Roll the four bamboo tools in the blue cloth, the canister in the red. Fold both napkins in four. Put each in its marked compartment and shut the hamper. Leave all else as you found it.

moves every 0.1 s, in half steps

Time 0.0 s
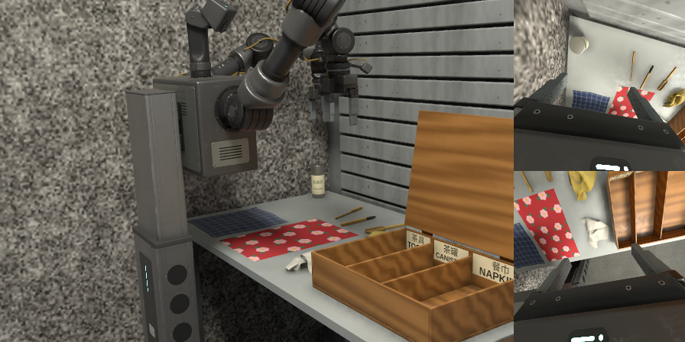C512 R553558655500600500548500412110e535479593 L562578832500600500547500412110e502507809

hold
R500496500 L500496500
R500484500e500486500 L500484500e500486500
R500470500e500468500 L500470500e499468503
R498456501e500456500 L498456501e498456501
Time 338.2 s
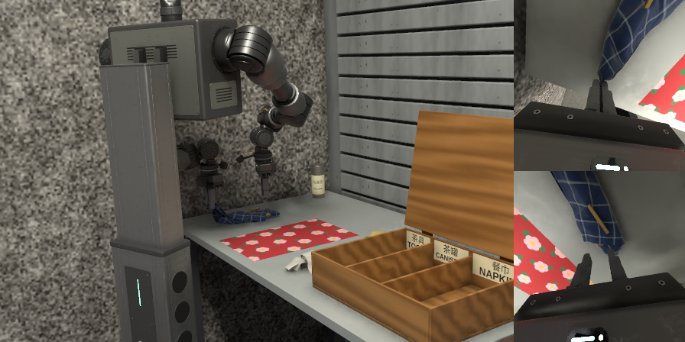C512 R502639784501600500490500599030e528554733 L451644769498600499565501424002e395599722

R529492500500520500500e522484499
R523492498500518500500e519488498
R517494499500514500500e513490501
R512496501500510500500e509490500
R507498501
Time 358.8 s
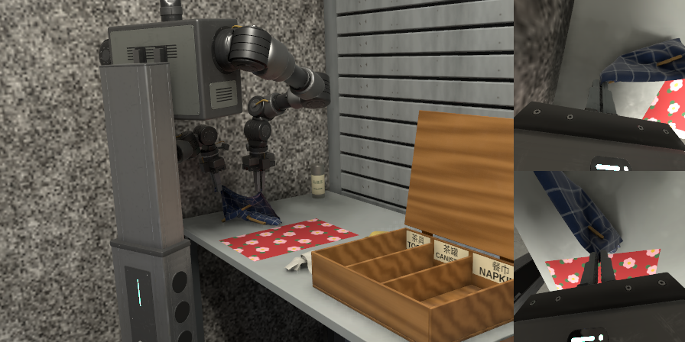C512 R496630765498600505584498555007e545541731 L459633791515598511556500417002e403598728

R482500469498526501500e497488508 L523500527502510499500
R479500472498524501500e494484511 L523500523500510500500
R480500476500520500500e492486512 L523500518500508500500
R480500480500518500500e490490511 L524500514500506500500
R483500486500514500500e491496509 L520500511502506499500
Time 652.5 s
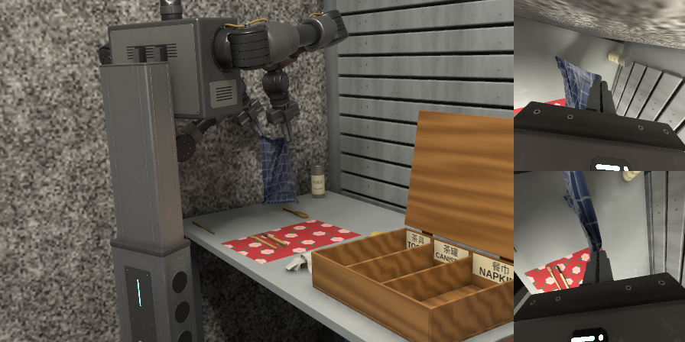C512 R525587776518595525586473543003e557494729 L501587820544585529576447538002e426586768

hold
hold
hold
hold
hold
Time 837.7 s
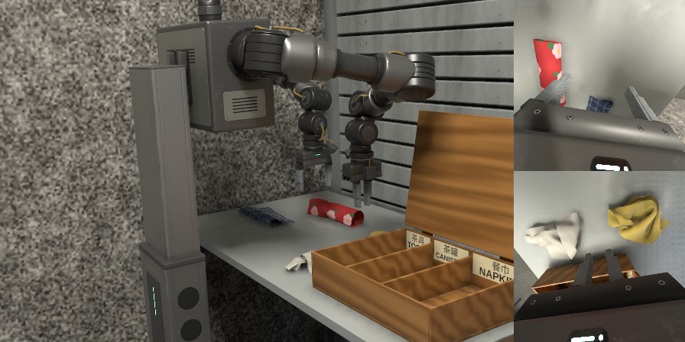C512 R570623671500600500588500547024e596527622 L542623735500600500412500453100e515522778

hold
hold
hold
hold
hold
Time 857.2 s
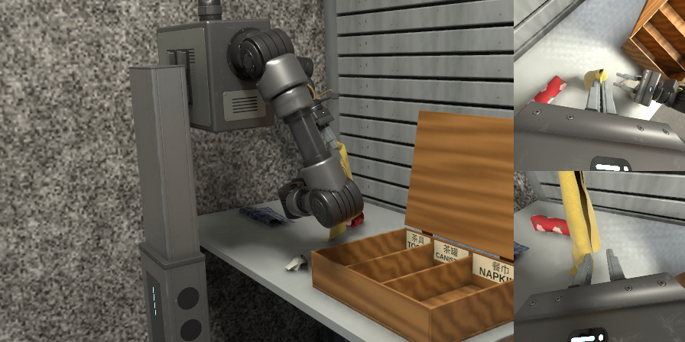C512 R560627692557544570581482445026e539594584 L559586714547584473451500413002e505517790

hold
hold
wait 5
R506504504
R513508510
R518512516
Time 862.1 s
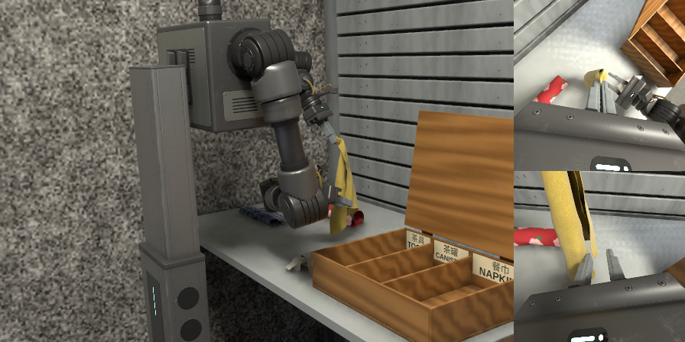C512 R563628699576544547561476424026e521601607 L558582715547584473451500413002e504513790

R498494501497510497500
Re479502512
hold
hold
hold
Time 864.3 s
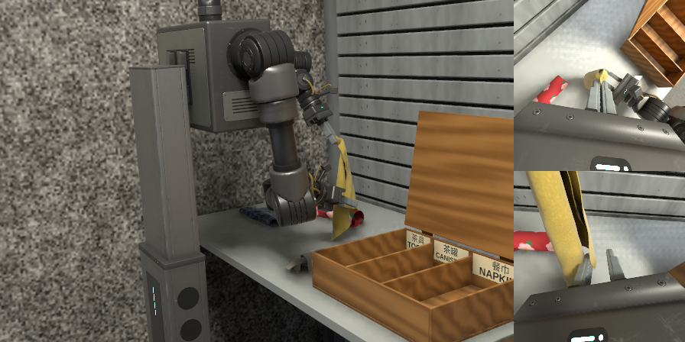C512 R568630702579544543557474422026e516602611 L558582715547584473451500413002e504513790

hold
hold
hold
hold
R500500500500500500474
hold
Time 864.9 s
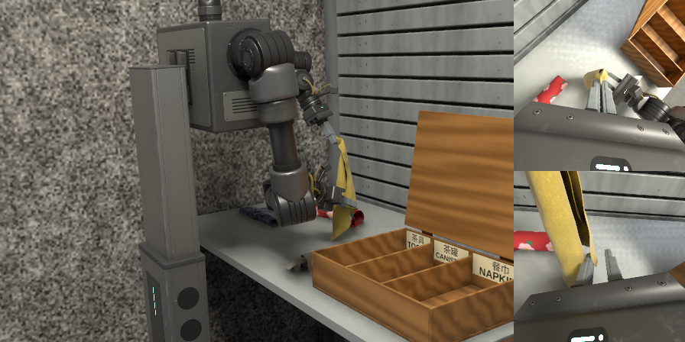C512 R568630702579544543557474422014e516602611 L558582715547584473451500413002e504513790

hold
hold
hold
hold
hold
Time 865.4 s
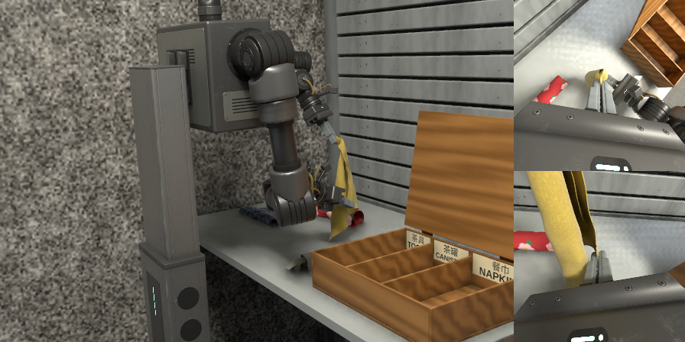C512 R568630702579544543557474422002e516602611 L558582715547584473451500413002e504513790

hold
hold
hold
hold
hold
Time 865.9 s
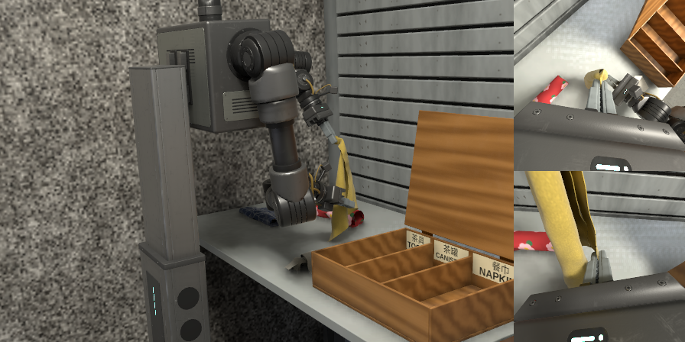C512 R568630702579544543557474422002e516602611 L558582715547584473451500413002e504513790

hold
hold
hold
hold
hold
hold
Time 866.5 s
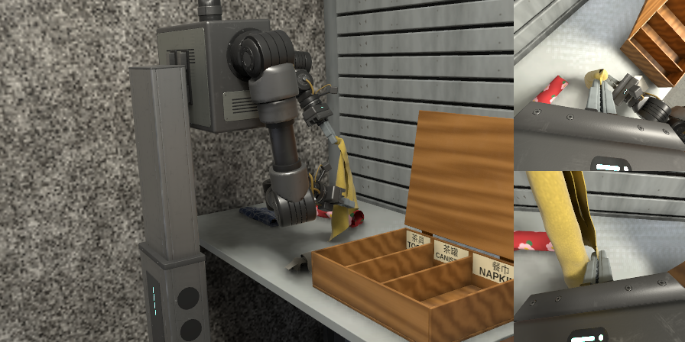C512 R568630702579544543557474422002e516602611 L558582715547584473451500413002e504513790

R500496500502494504500 L499498503502502499500
R502492499503486507500 L496496506504504500500
R503488497506476508500 L494494511509504500500
R503486497509470509500 L490492513510506502500
R501484497509468511500 L490494513511506504500
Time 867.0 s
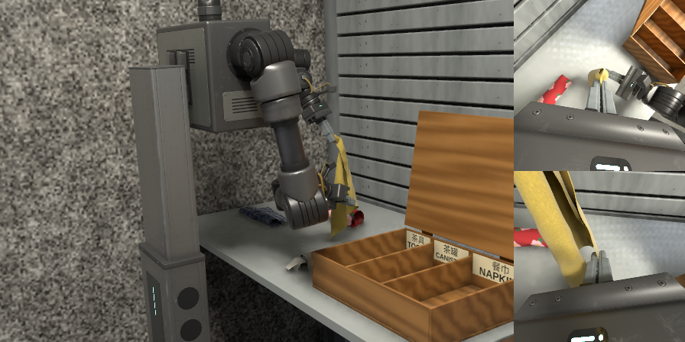C512 R569628702569546556569480430002e524601601 L557580717546586476448504415002e504511790

R501482497510468513500 L489496516511506504500
R499484498508468514500 L490496517512506501500
R501482497508466514500 L490496517512506501500
R500482496508466514500e586450438 L489500516512508501500
R499482494508466512500e584448447 L489502516510508502500
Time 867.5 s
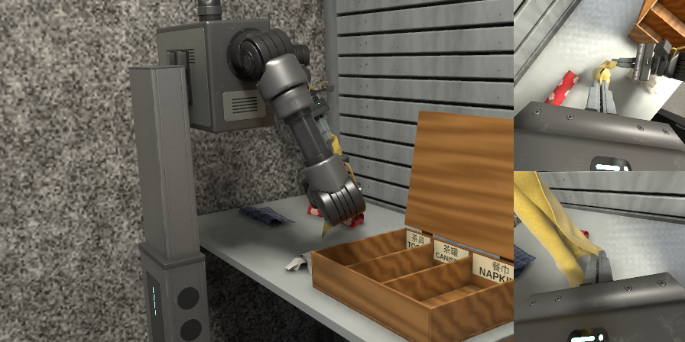C512 R569624701546547575587494451002e543592584 L554580721543589482443511419002e505507790

R498482495503466512500e579446461 L488502518510506502500
R496482495498466510500e577444472 L488502518512506501500
R497478497492466506500 L488502518512506501500
R497478497486466504500 L488504518510506502500
R497478497484466503500 L488504518510508502500
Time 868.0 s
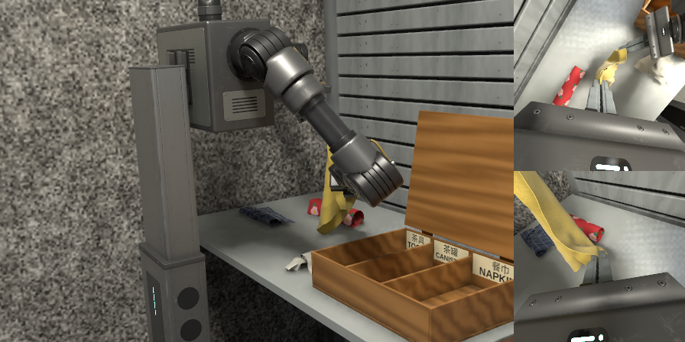C512 R568618700519553583598499478002e562579578 L551580726540591488438517423002e505504790

R497478497484468503500 L487504519512508503500e503488497
R497478497484468503500 L487506519512506503500e503484497
R498478495484468503500 L486508517510506502500e503490497
R498476495483468501500 L485506515510506502500e500490500
R497476497481470497500 L484508518510508502500e501486497
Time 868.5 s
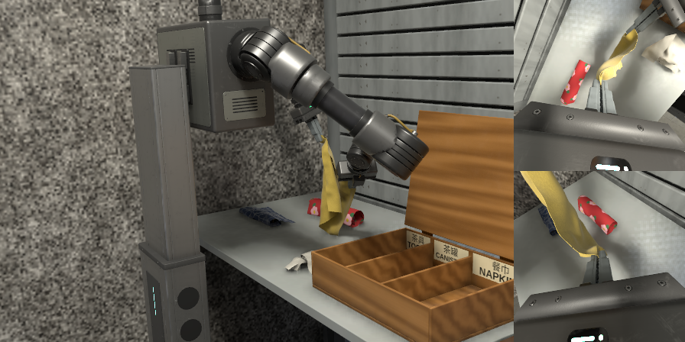C512 R568613699498563578600499503002e577565582 L548582730538592494434522429002e505502790

R493476499479474492500 L487508519512508501500e501478497
R491476500475478487500 L487508519512506501500e504478494
R494474501473482484500 L485506520510506502500e502486495
R495476502472486482500 L484508518511506504500
R495478502474486481500 L487508519510506502500
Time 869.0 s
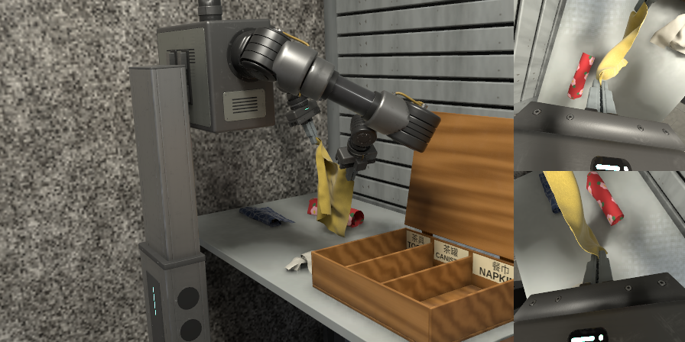C512 R566607698492579560596491525002e588553597 L544584735536593501428528436002e505498789

R495476502474484481500 L488510516512508501500
R495476502474484481500 L488510516512508501500e505494496
R495476502471486480500e522428593 L488510516512506501500e505488491
R493476503473492479500e517414602 L488510516510506502500e507486490
R491476504474496476500e509408608 L488512516510506502500e509488490
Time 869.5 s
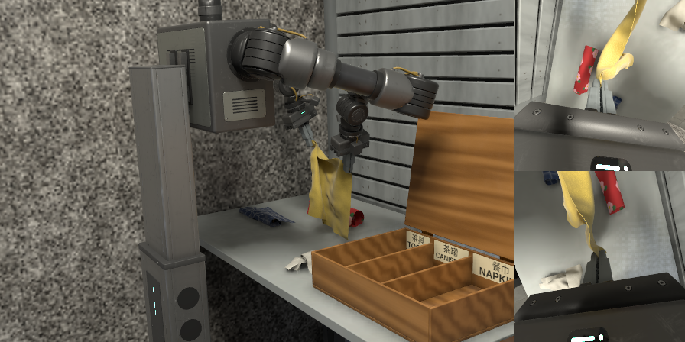C512 R565601699501592540590482539002e594536619 L541587739535594508424533443002e506496788

R490478507475500474500e494410614 L488512516510506502500
R490478507477502473500e481410616 L488510516512508501500
R489476509477504473500e468410619 L487512515512508503500e511498491
R488476508479504472500e454410619 L489512514512506501500e512492488
R492478506480504474500e447414607 L490510513510506502500e511486486
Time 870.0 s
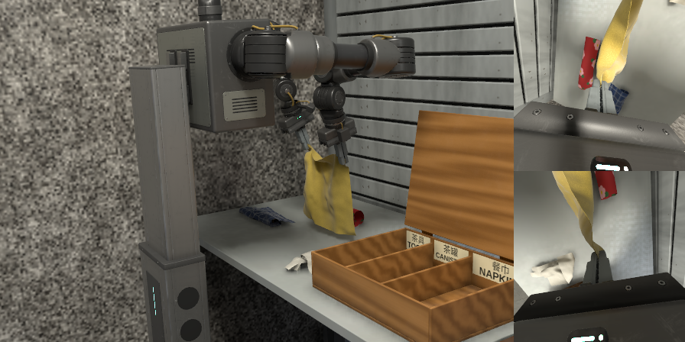C512 R562595701524595521585469542002e588514648 L538590744533593514420536451002e509495785

R493482503482504480500e445426588 L492508512508506503500e509488490
R495486502486502484500e454444564 L493506510507504501500e508494492
R496490502491502489500e465464544 L496504506504502500500
R498494501495500494500
hold
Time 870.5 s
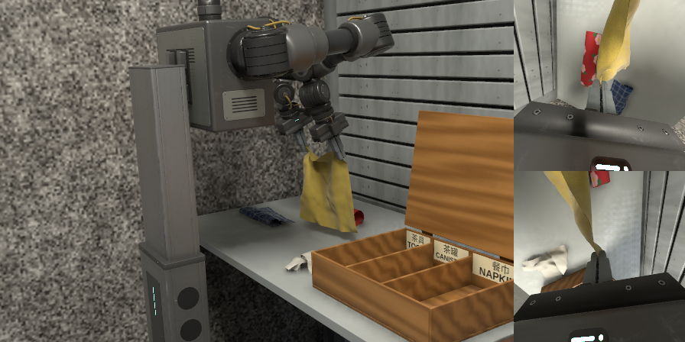C512 R561592701537592510582463544002e578501663 L537592746533593518419538456002e510494784

hold
hold
hold
hold
hold
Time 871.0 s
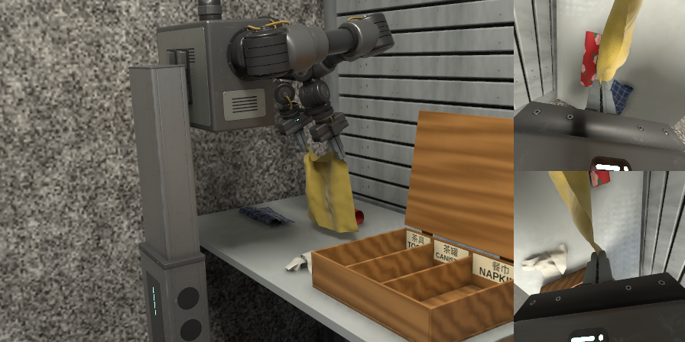C512 R561592701537592510581463544002e578501663 L537592746533593518419537456002e510494784

hold
R499500498
hold
hold
R500500500
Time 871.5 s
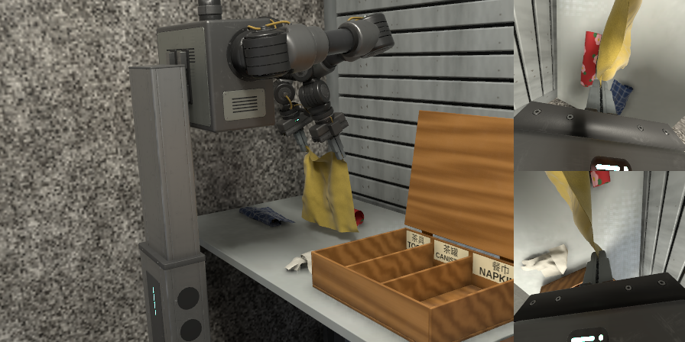C512 R561592701537592510581463545002e578501663 L537592746533593518419537456002e510494784

hold
hold
hold
hold
hold
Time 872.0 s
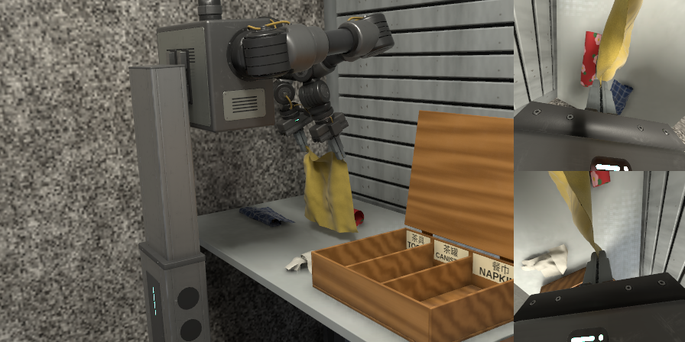C512 R561592701537592510581463544002e578501663 L537592746533593518419537456002e510494784

hold
hold
hold
hold
hold
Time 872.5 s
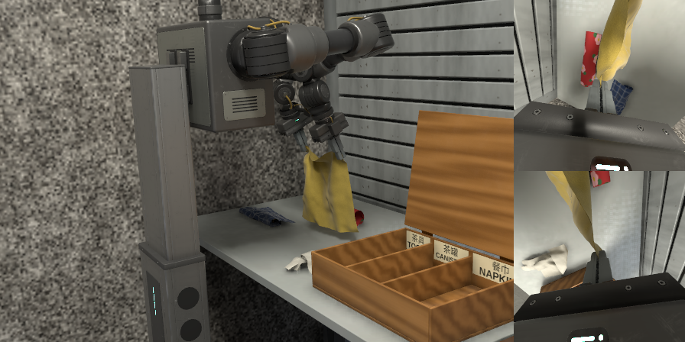C512 R561592701537592510581463544002e578501663 L537592746533593518419537456002e510494784

hold
hold
hold
hold
hold
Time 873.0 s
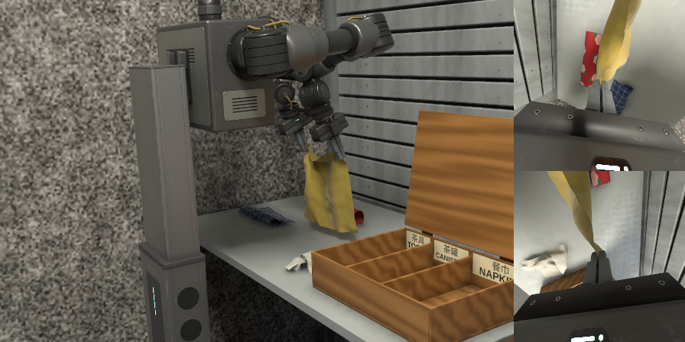C512 R561592701537592510581463544002e578501663 L537592746533593518419537456002e510494784

hold
hold
hold
hold
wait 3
L497500503
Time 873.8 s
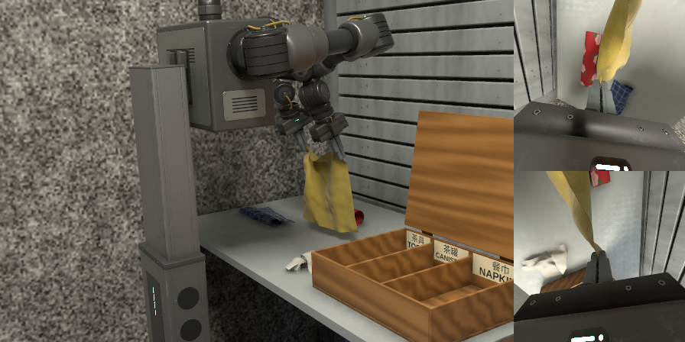C512 R561592701537592510581463544002e578501663 L537592746533593518419537456002e510494784

L494500507
L493500510
L494500511
L494500511
L495500509
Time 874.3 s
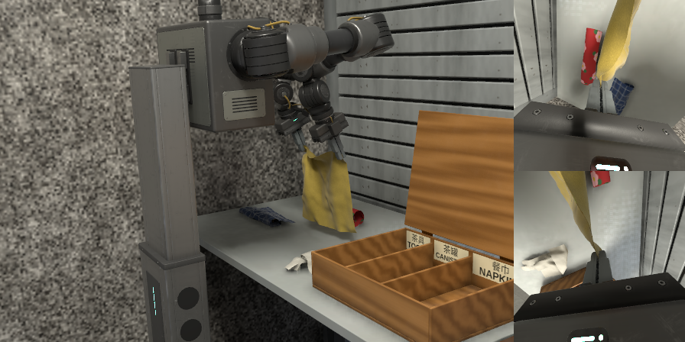C512 R561592701537592510581463544002e578501663 L535592748533593518419537456002e507494786

L494500507
L494500507
L495500509
L497500508
L496500506
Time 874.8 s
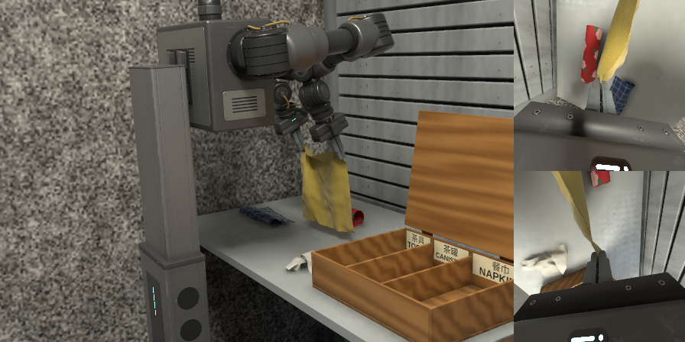C512 R561592701537592510581463544002e578501663 L534592750533593518419537456002e505494788

L496500506
L496500506
L496500506
L496498506
L496498506
